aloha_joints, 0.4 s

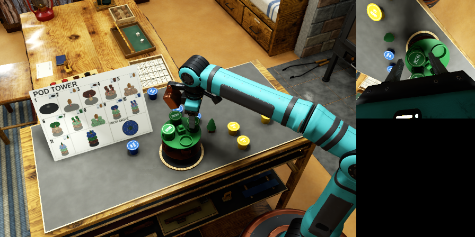R joints -23 -6 95 0 91 -20, 553 207 203, -1 0 -100, -68 73 0, 65. Camera -93 673 1097, 57 -35 -75, -55 -84 -2
[-0.397, -0.101, 1.658, 0.003, 1.588, -0.355, 0.60]

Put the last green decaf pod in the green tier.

[-0.244, -0.209, 1.753, -0.005, 1.598, -0.435, 0.60]
